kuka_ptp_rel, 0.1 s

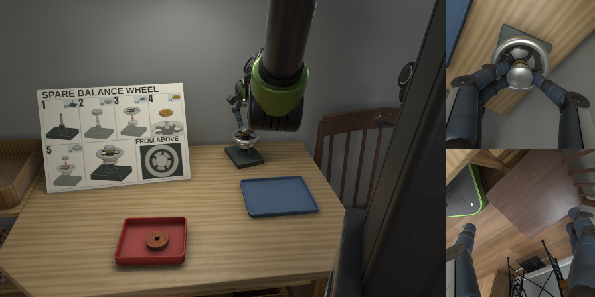R joints -20 38 40 14 -116 22, 567 -20 119, 0 0 -100, 100 0 0, 126, tips 0 -75 146, 12 74 147, -12 74 147. L joints 17 20 71 -29 -64 -130, 596 432 122, -1 -1 -100, 49 87 -2, 27, tips 0 23 145, 12 -22 146, -12 -21 146. Torso joints 721. Base. Camera -332 151 640, 79 31 -53, 37 -93 2

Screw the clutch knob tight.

R: PTP_REL {A1 0.00, A2 0.07, A3 -0.15, A4 -0.01, A5 0.06, A6 -0.02}
L: PTP_REL {A1 0.32, A2 -0.05, A3 0.05, A4 1.89, A5 0.54, A6 -3.09}
L: GRIP(27.7)
L: SET_thumb({thumb_x 0.0, thumb_y 3.8, thumb_z 0.6})
L: SET_index({index_x 0.0, index_y -3.5, index_z 0.5})
L: SET_middle({middle_x 0.0, middle_y -3.5, middle_z 0.5})
